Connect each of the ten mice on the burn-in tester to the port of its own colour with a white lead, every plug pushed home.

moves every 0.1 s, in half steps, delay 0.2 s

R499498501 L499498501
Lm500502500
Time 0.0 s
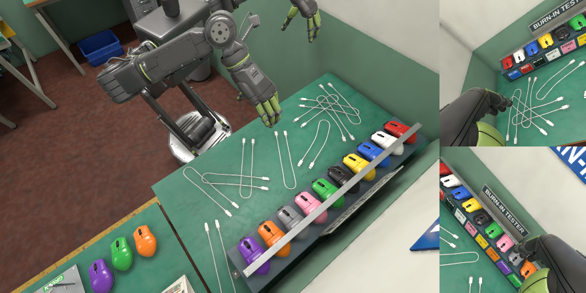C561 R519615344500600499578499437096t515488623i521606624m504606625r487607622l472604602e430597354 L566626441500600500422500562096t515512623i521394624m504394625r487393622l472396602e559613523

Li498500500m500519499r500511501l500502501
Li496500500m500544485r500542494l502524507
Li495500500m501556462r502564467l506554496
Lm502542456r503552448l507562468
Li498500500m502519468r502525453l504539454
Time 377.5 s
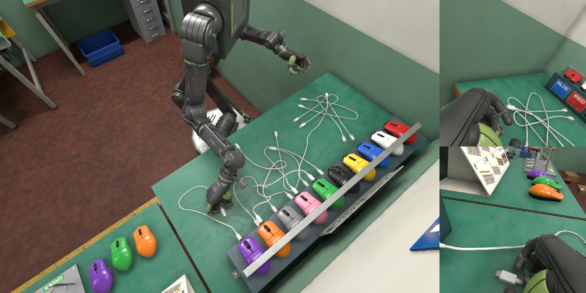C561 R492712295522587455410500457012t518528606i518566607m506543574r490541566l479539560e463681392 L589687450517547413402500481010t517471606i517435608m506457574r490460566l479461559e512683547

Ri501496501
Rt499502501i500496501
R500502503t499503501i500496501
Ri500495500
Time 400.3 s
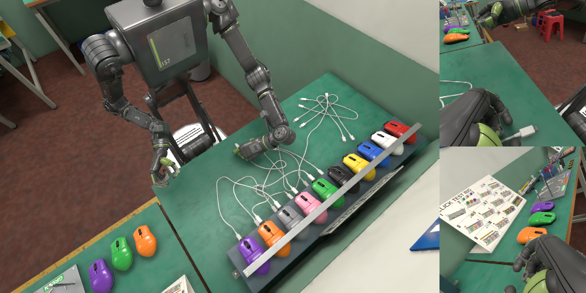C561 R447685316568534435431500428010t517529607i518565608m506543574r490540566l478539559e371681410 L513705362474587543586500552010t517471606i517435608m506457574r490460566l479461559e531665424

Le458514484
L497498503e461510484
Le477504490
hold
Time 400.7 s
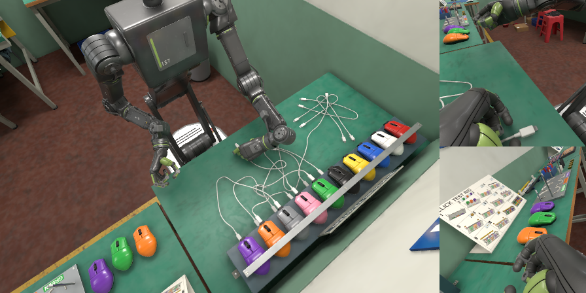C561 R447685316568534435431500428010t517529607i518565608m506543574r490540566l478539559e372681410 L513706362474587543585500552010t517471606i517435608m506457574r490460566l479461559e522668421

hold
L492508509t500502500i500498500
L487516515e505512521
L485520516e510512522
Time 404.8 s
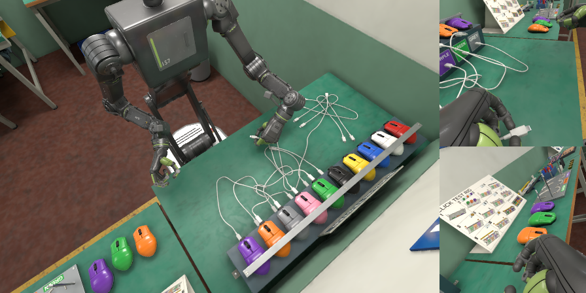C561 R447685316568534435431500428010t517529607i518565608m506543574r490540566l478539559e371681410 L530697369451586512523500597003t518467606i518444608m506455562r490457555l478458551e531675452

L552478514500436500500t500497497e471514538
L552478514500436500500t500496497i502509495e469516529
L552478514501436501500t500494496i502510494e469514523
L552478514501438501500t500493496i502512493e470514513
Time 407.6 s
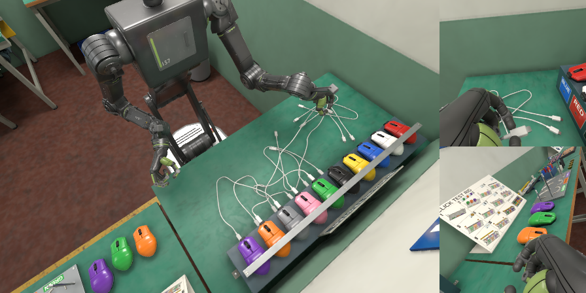C561 R447685316568534435431500428010t517529607i518565608m506543574r490540566l478539559e371681410 L598672383541585467437500423004t519468606i520444608m506455562r490457555l478458551e527673434

B503472490
B504464487
B505457485
B505451482
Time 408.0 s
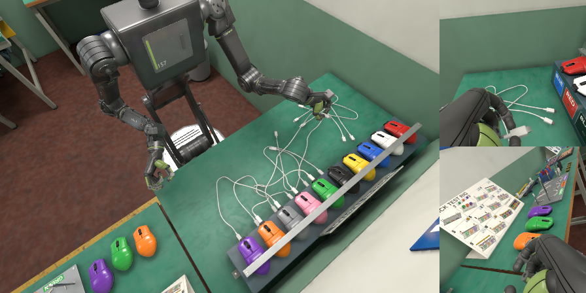C561 R442685313567534434429500429010t517529607i518565608m506543574r490540566l478539559e365681407 L594673377540585466436500424004t519468606i520444608m506455562r490457555l478458551e521673428

B506446480
B506441478
B506438477
B506435476
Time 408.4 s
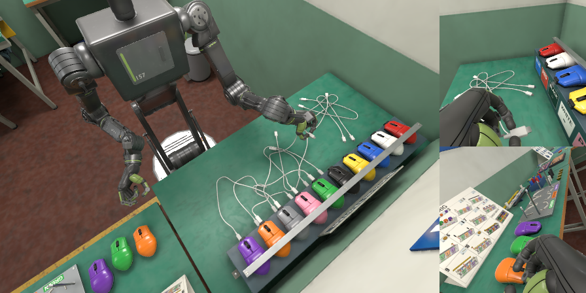C561 R417685297563534430426500433010t517529607i518565608m506543574r490540566l478539559e348681397 L572672353538585464431500427004t518468606i520444608m506455562r490457555l478458551e505673409

B506436477
B506436477
B506438477
B506442478
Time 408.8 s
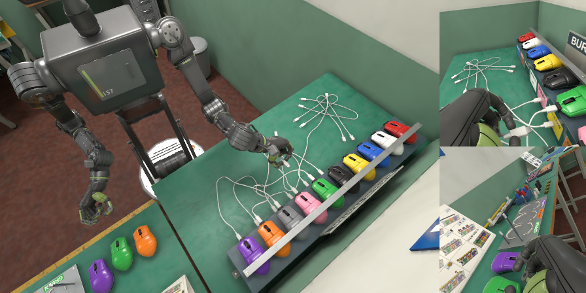C561 R385685280558534426421500439010t517529607i518565608m506543574r490540566l478539559e324681385 L544672325536585461426500433004t518468606i520444608m506455562r490457555l478458551e481673386

B506446480
B505451482
B504458484
B504465487
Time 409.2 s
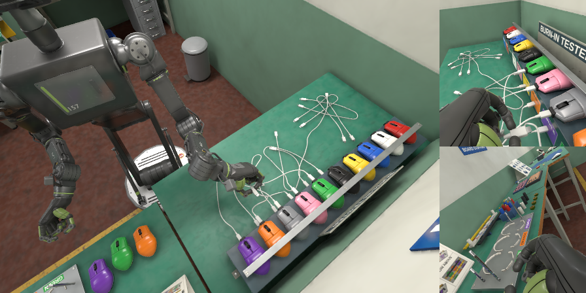C561 R354685267553534422417500444010t517529607i518565608m506543574r490540566l478539559e301681376 L516672301533585459422500438004t518468606i520444608m506455562r490457555l478458551e458673366

B503474491
B502482494
B501491497
hold
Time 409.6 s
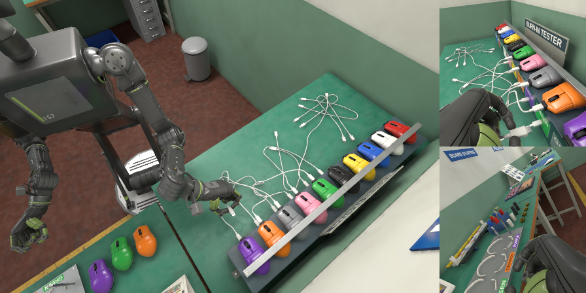C561 R335685260549534420415500447010t517529607i518565608m506543574r490540566l478539559e287681371 L498672287531585458419500441004t518468606i520444608m506455562r490457555l478458551e443673355

hold
hold
hold
hold
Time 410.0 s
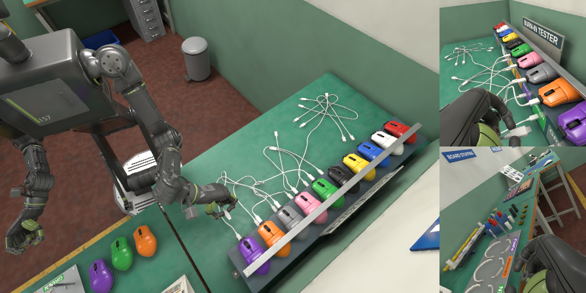C561 R334685260549534420415500448010t517529607i518565608m506543574r490540566l478539559e285681370 L497672286531585457419500441004t518468606i520444608m506455562r490457555l478458551e441673354

L492522500
L491548498
L501558484
L511554472
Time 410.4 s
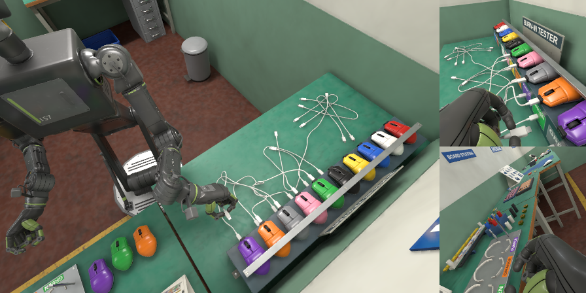C561 R333685259549534420415500448010t517529607i518565608m506543574r490540566l478539559e285681370 L496674285531585457419500441004t518468606i520444608m506455562r490457555l478458551e440674354

L517536469499500499500t500497498
L516516474t500495497i501509495
L509504487t500494496i501510494
L503498497t500498498i501507496
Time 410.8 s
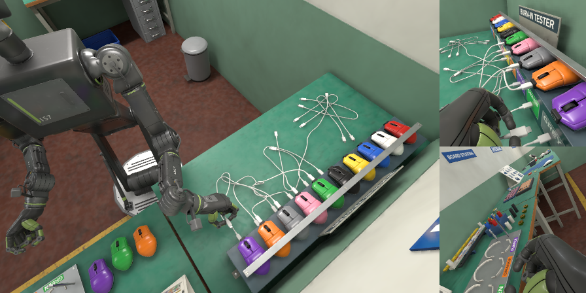C561 R333685259549534420415500448010t517529607i518565608m506543574r490540566l478539559e285681370 L498686280531585457419500441004t518468606i520444608m506455562r490457555l478458551e438674353

Li501507496
hold
hold
hold
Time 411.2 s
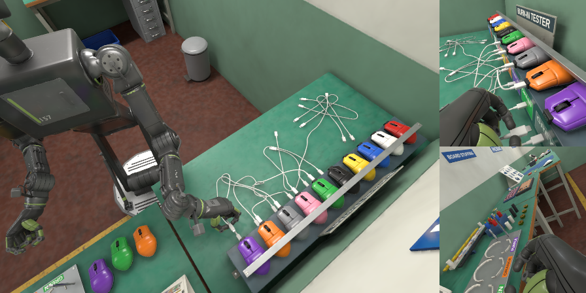C561 R333685259549534420415500448010t517529607i518565608m506543574r490540566l478539559e285681370 L499686278531585457419500441003t519467606i520444608m506455562r490457555l478458551e439673352

L514496494507496504500
L525492484514490505500
L523492480510492504500t500497498i501508496
L515496484t500498498i501507496
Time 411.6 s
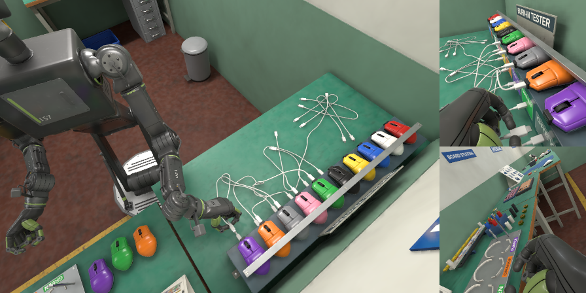C561 R333685259549534420415500448010t517529607i518565608m506543574r490540566l478539559e285681370 L501686277531586459420501440003t519467606i519444608m506455562r490457555l478458551e439672350

L509498490
L505496494
L504496496
L503496494
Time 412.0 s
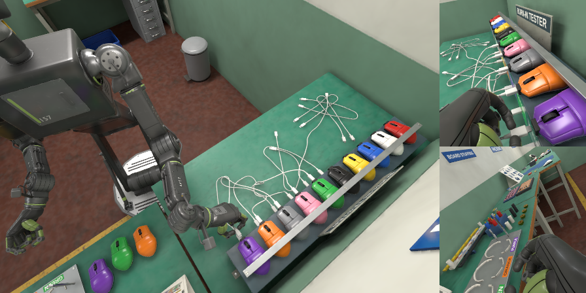C561 R333685259549534420415500448010t517529607i518565608m506543574r490540566l478539559e285681370 L505686274531588464422502437003t519467606i520444608m506455562r490457555l478458551e442666344

L503498494i500508495
Lt500496497i501509494
Lt500494497i501510494
Lt500493496i502511493
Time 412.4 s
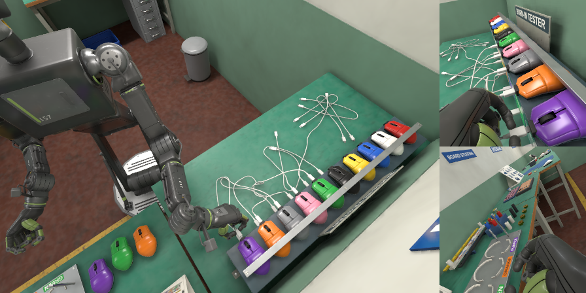C561 R333685260549534420415500448010t517529607i518565608m506543574r490540566l478539559e285681370 L505685273531588464422502437003t518467606i519444608m506455562r490457555l478458551e442665343

Lt500492495i502513492
Lt501487492i504517489m500500501r500500501
Lt503478485i506524481l500500501
L500498497500496500500t503475482i506526477
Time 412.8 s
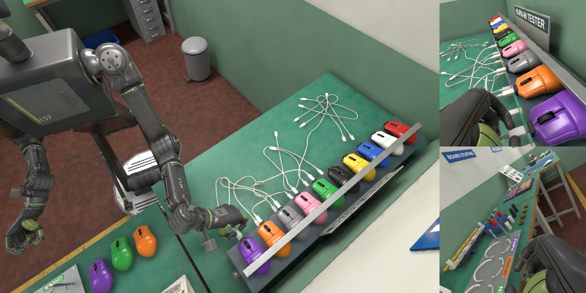C561 R333685259549534420415500448010t517529607i518565608m506543574r490540566l478539559e285681370 L505686273531588464422502437003t518467607i519443608m506455562r490457555l478458551e442665343

L503498494500490500500t503473480i507529475
L505498488500486500500t503472480r500500499l501500500
L508498485500484500500
L510498482500486500500
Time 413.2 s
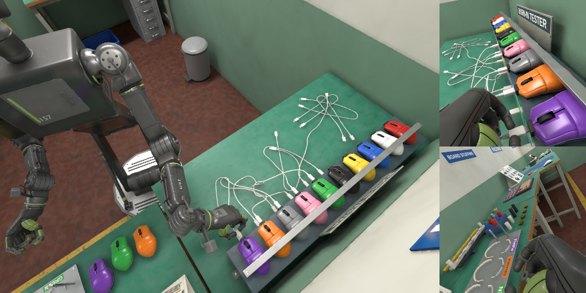C561 R333685260549534420415500448010t517529607i518565608m506543574r490540566l478539559e285681370 L505686272532588466424502435003t518466607i518443608m506455563r490457557l478458552e442664341

L510498482
Lt506475482i508531472m500500499
hold
L505496497499502499500
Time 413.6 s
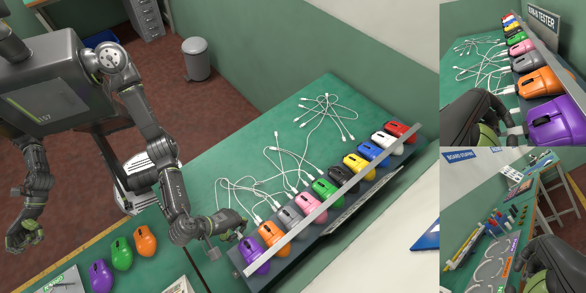C561 R333685260549534420415500448010t517529607i518565608m506543574r490540566l478539559e285681370 L506686271535589469431502428001t516464605i518442609m506455563r490457556l478458551e441660336

L504496498
hold
hold
hold
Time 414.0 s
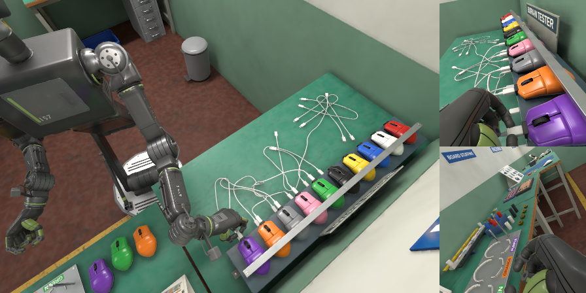C561 R333685260549534420415500448010t517529607i518565608m506543574r490540566l478539559e285681370 L506686271535588469430502429001t516464605i518442609m506455562r490457556l478458551e441660337

L501496499
L497498500t505481488i506526480
Lt502493497i502510495
Lt500501500i500499500
Lt499503500i499497500
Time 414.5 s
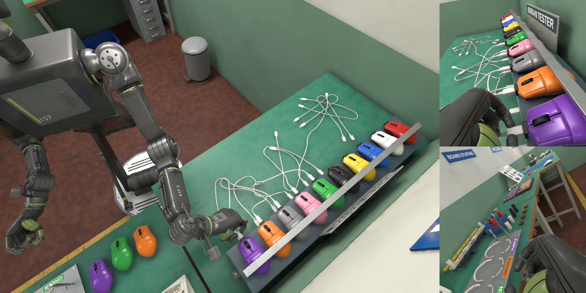C561 R333685259549534420415500448010t517529607i518565608m506543574r490540566l478539559e285681370 L506686271535588468430502428001t516464605i518442610m506455562r490457556l478458551e441661337

Lt500505501i499494500
Lt501510502i499491498m500501505r500502504l501502502
Lt501506501i499491498m500501506r500501504l501502503
Lt501503500i500496499m500500506r500502507l500502506
L497498506500502500500i500501500m500500506l500501505
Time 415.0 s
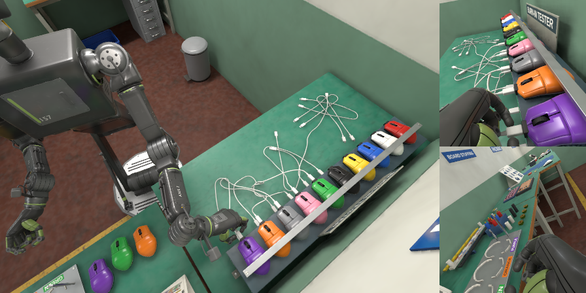C561 R333685259549534420415500448010t517529607i518565608m506543574r490540566l478539559e285681370 L506686270535588469430502429010t516470606i517436609m506455563r490458557l479459552e441660337

L494502516499514501500m500500505r500500504
L489504525497526503500m500501505r500500502l500500502
L490502520497520503500r500500502l500500502
hold
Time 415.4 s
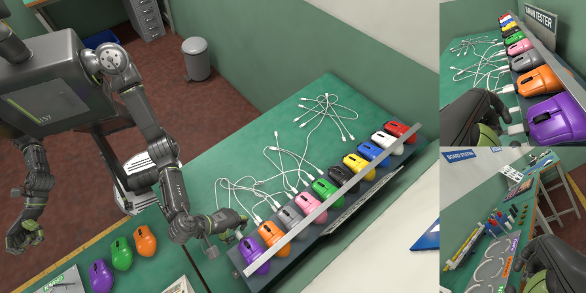C561 R333685259549534420415500448010t517529607i518565608m506543574r490540566l478539559e285681370 L505686271533588467427502432014t517473606i517433608m506456571r490459563l479461558e441663339

hold
Lr500500501
L499496501i500501500
L497488506t501497499i501504498m500500499r500501500l501500499e507500504
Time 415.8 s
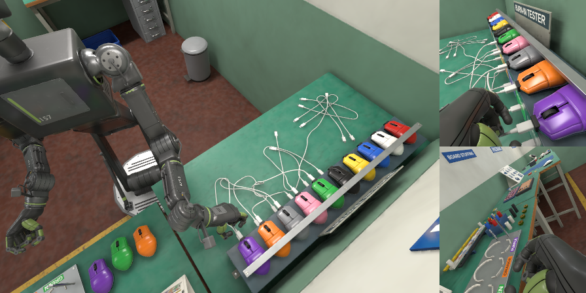C561 R333685259549534420415500448010t517529607i518565608m506543574r490540566l478539559e285681370 L504687274529588463421500439013t517473606i517433608m506456574r490459565l478461559e441667344

L494480513t501499500i500501500m499500500l501500500
L483470528t501495498i501505498m500500499r500500499l500500499
L470464540t500500501i500500501m500500501r500500501l500500501
L459466555500506500500t500496499i500504499m500500499r500500499l500500499
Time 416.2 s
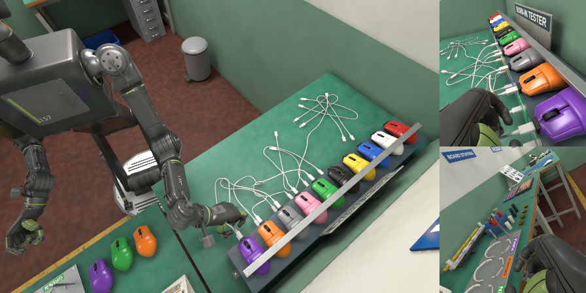C561 R333685259549534420415500448010t517529607i518565608m506543574r490540566l478539559e285681370 L503685275529588463421500438010t517471606i518436607m506456574r490460566l479461559e442667345

L453474565500516500500t500501501i500498501m500500501r500500501l500500501
L454488566500534500500e500542584
L458498562500552500500
L463504553500560500500
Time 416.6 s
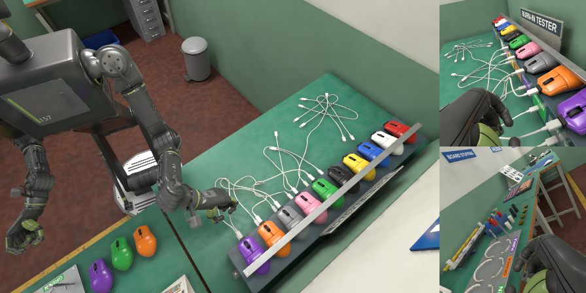C561 R333685259549534420415500448010t517529607i518565608m506543574r490540566l478539559e285681370 L496679284527588462419500441007t518469606i518438607m506457573r490460565l479461559e439674354

L467508546499562501500
L467510543499564501500
L467510543500564500500e520498609
L468510541500562500500e526488609
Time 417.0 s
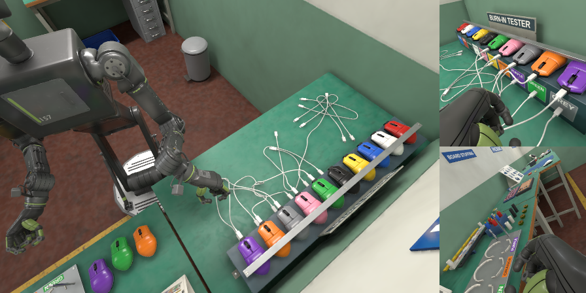C561 R333685260549534420415500448010t517529607i518565608m506543574r490540566l478539559e285681370 L487679296511588454403500477009t518470606i518435608m506457574r490460566l478461560e441681377

L468508541499562501500
L467508540499564501500
L467508540500564503500
L467510540500562503500
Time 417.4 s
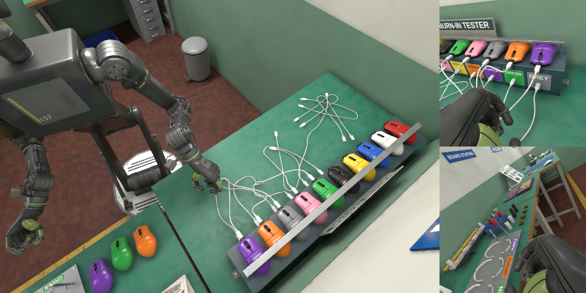C561 R333685260549534420415500448010t517529607i518565608m506543574r490540566l478539559e285681370 L478682306486588455405501531009t518470606i518435608m506457574r490460566l478461560e446679401

L467510537497560503500
L473508530499550501500
L480506522500538503500
L488502511500522503500
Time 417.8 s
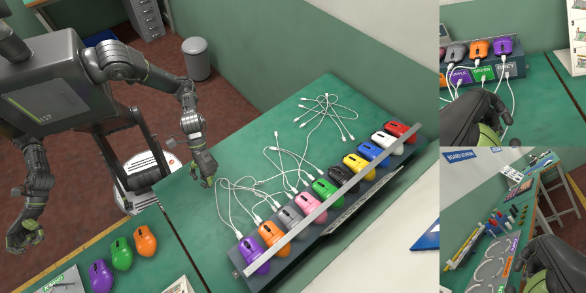C561 R333685260549534420415500448010t517529607i518565608m506543574r490540566l478539559e285681370 L471684315468588464426500567009t518470606i518435608m506457574r490460566l478461560e451670419

hold
hold
hold
hold
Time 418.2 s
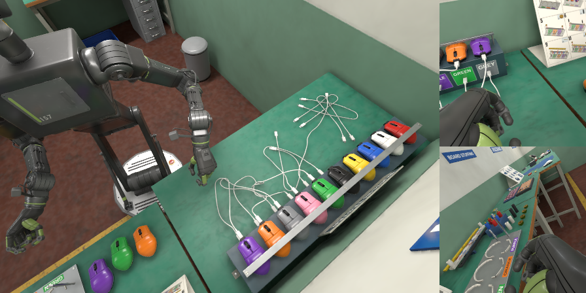C561 R334685260549534420415500448010t517529607i518565608m506543574r490540566l478539559e285681370 L467685319460587473444500583009t518470606i518435608m506457574r490460566l478461560e454666423

L499500499
L497500497
hold
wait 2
B499502499
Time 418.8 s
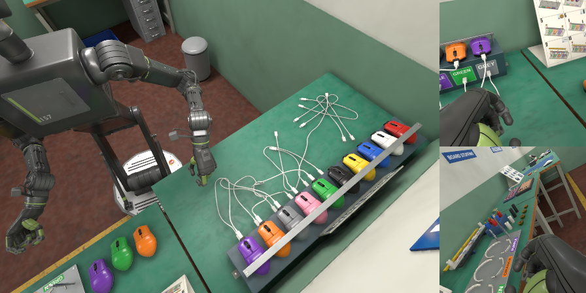C561 R333685260549534420415500448010t517529607i518565608m506543574r490540566l478539559e285681370 L467685319460587473444500583009t518470606i518435608m506457574r490460566l478461560e454666423

B497507496
B494514491
B491522485
B489529481
B486536477
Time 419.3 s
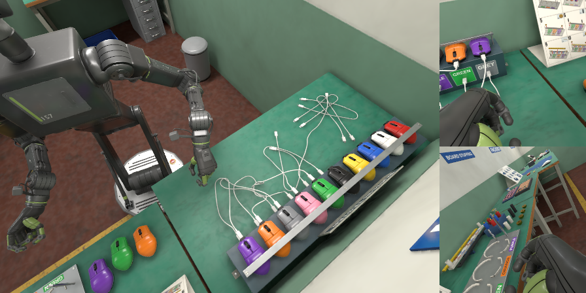C561 R334685262548534419414501449010t517529607i518565608m506543574r490540566l478539559e287681373 L467685319460587473445500583009t518470606i518435608m506457574r490460566l478461560e457666424

B484541473
B482547469
B480551466
B478556463
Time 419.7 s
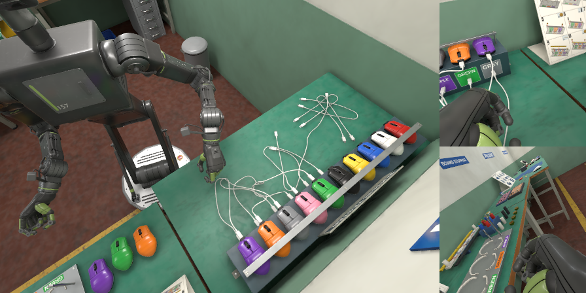C561 R338685275542534416411500455010t517529607i518565608m506543574r490540566l478539559e299681389 L475685323458587476451500587009t518470606i518435608m506457574r490460566l478461560e472666428

B477559461
B477562460
B476563459
B476564459
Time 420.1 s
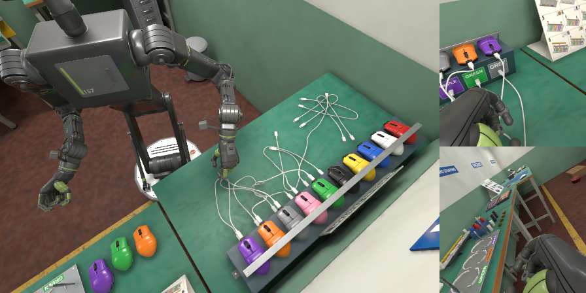C561 R346685295533534412406500465010t517529607i518565608m506543574r490540566l478539559e320681412 L488685327455587481461500592009t518470606i518435608m506457574r490460566l478461560e496666432

B476564458
B477562459
B477560460
B478557463
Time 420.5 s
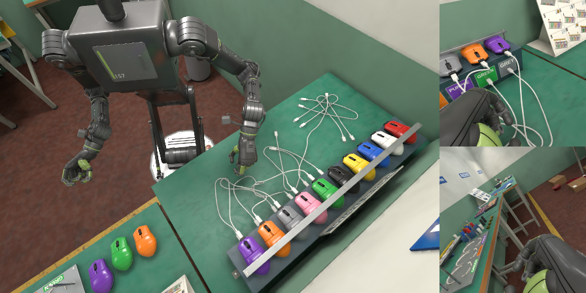C561 R359685316521534408403500478010t517529607i518565608m506543574r490540566l478539559e347681436 L504685330453587487473500596009t518470606i518435608m506457574r490460566l478461560e525666433

B480553465
B481549468
B483544471
B485538475
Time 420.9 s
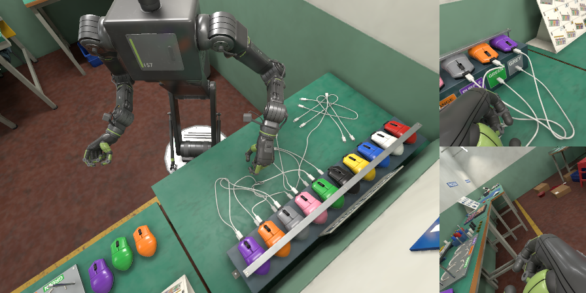C561 R371685333511534407401500488010t517529607i518565608m506543574r490540566l478539559e374681455 L516685332452587492483500598009t518470606i518435608m506457574r490460566l478461560e551666431

B488531479
B490525484
B493517489
B496510493
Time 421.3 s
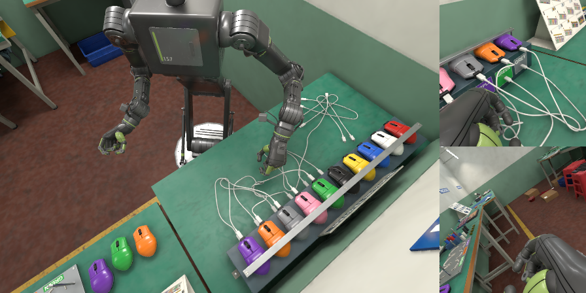C561 R383685346503534406400500497010t517529607i518565608m506543574r490540566l478539559e394681465 L527685331451587496492500600009t518470606i518435608m506457574r490460566l478461560e568666428

hold
hold
hold
hold
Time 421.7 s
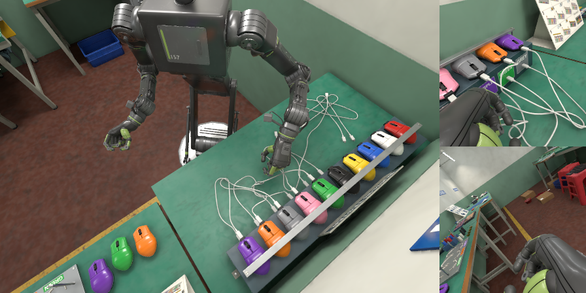C561 R386685349500534406400500500010t517529607i518565608m506543574r490540566l478539559e400681468 L530685331451587497494500600009t518470606i518435608m506457574r490460566l478461560e573666426

hold
hold
hold
hold
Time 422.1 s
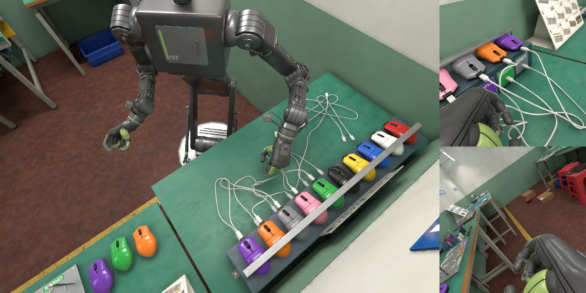C561 R385685349501534406400500499010t517529607i518565608m506543574r490540566l478539559e400681468 L530685331451587497494500600009t518470606i518435608m506457574r490460566l478461560e573666426

L505502512500514500500
L516504527500530500500
L526508542500546500500
L530510551500556500500e529466510
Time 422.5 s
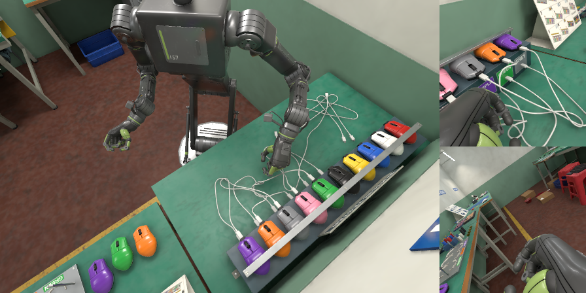C561 R385685349501534406400500499010t517529607i518565608m506543574r490540566l478539559e400681468 L530686332451587499499500600009t518470606i518435608m506457574r490460566l478461560e574665427

L531508555501560501500e523472502
L530508556501562501500
L529510555500564500500
L529510555500564500500
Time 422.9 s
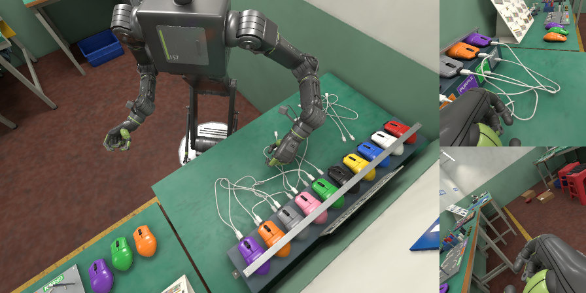C561 R385685349501534406400500499010t517529607i518565608m506543574r490540566l478539559e400681468 L537688343454587518537500593009t518470606i518435608m506457574r490460566l478461560e580658430

L529508555501562501500
L530510556503562500500
L529510558501564499500
L527510557500564500500
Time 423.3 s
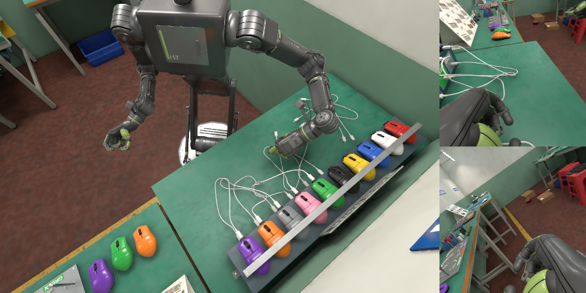C561 R385685349501534406400500499010t517529607i518565608m506543574r490540566l478539559e400681468 L544690356467587537576500565009t518470606i518435608m506457574r490460566l478461560e585653427

L527512557501562501500
L527518554503558500500e524458479
L521536540501544499500e519466482
L513552525500526500500e502496486
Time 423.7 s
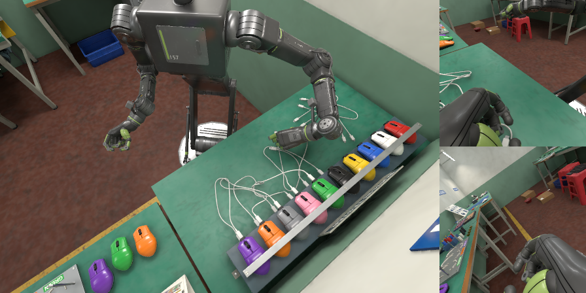C561 R385685349501534406400500499010t517529607i518565608m506543574r490540566l478539559e400681468 L551693368486587547596500529009t518470606i518435608m506457574r490460566l478461560e588648423

L503548511500512500500
L499536501
L499518499
hold
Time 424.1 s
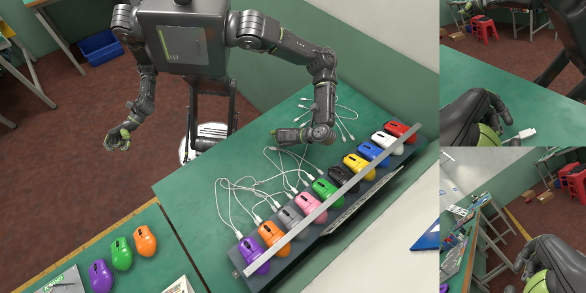C561 R385685349501534406400500499010t517529607i518565608m506543574r490540566l478539559e400681468 L556703376500586550600500500009t518470606i518435608m506457574r490460566l478461560e590645420

L497498500
hold
hold
hold
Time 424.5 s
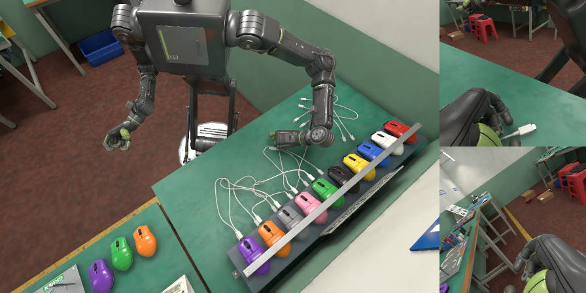C561 R385685349501534406400500499010t517529607i518565608m506543574r490540566l478539559e400681468 L556705376500587550600500500009t518470606i518435608m506457574r490460566l478461560e589646419

Le493514505
Le479536511
Le467552513
Le462554509
Le459554506
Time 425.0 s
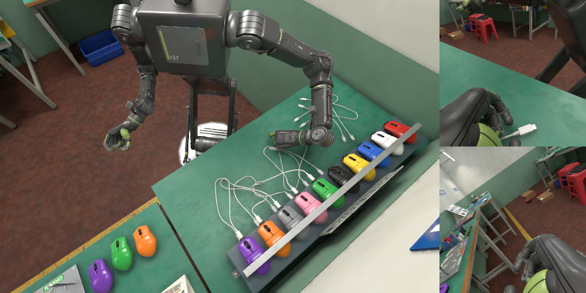C561 R385685349501534406400500499010t517529607i518565608m506543574r490540566l478539559e400681468 L556705376500587550600500501009t518470606i518435608m506457574r490460566l478461560e587650420

Le458552502
hold
Le489512498
hold
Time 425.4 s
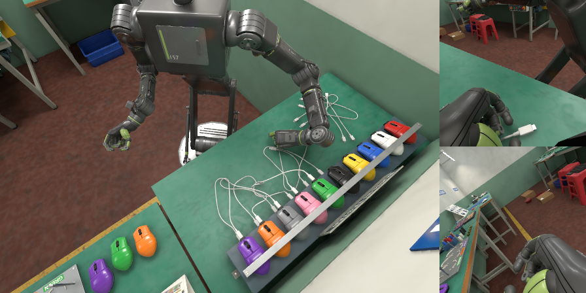C561 R385685349501534406400500499010t517529607i518565608m506543574r490540566l478539559e400681468 L556705376500587550600500501009t518470606i518435608m506457574r490460566l478461560e578661422

hold
L479488487e514488488
L457476473e524474473
L438466458e527466455
